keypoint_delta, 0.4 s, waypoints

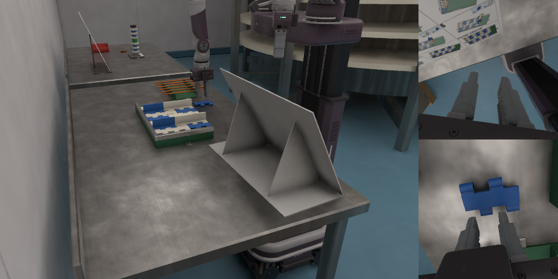R -32 480 1430, 1 100 0, -92 1 -38, 30. L 215 208 1033, 0 100 1, 13 -1 99, 30. Base. Camera 520, 0 44 90, 100 0 0

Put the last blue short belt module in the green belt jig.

R500524501499501500499501500 L500500500500501500500501500 B500500500
